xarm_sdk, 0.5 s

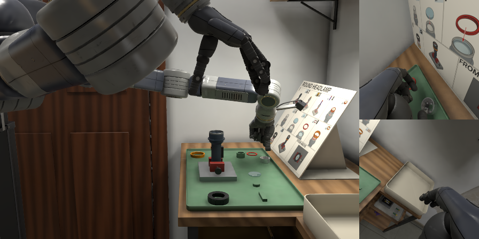R 433 -131 316, 0 0 -100, 100 0 0, 96, tips 15 -12 123, 21 106 124, 4 106 125, -13 107 122, -28 104 102. L 639 385 49, 0 0 -100, -8 -100 0, 24, tips 16 -20 107, 17 -74 108, 6 -44 74, -10 -40 66, -21 -39 60. Base. Camera 357 -712 372, -1 98 -19, 100 1 -2
right.set_servo_cartesian([433.4, -130.6, 315.9, -179.9, 0.0, 90.0])
right.set_gripper_position(850)
right.move_thumb(14.9, -12.0, 123.1)
right.move_index(21.1, 105.7, 124.2)
right.move_middle(3.9, 106.3, 125.3)
right.move_ring(-12.5, 106.7, 121.6)
right.move_little(-28.2, 104.4, 102.2)
left.set_servo_cartesian([638.7, 385.4, 49.0, -180.0, 0.2, -4.7])
left.set_gripper_position(215)
left.move_thumb(16.1, -19.7, 106.7)
left.move_index(16.5, -74.4, 107.6)
left.move_middle(6.4, -43.6, 74.2)
left.move_ring(-10.1, -39.9, 65.8)
left.move_little(-21.2, -38.9, 59.6)
base.move(0.0, 0.0, 0.0)

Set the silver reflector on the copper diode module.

right.set_servo_cartesian([433.0, -130.4, 316.1, -179.9, 0.1, 90.0])
left.set_servo_cartesian([638.8, 385.5, 31.2, -179.9, 0.1, -4.9])
left.set_gripper_position(214)
left.move_thumb(16.3, -20.1, 106.7)
left.move_index(16.7, -74.6, 107.5)
left.move_middle(6.4, -43.4, 73.7)
left.move_ring(-10.2, -39.9, 65.3)
left.move_little(-20.9, -39.0, 59.7)
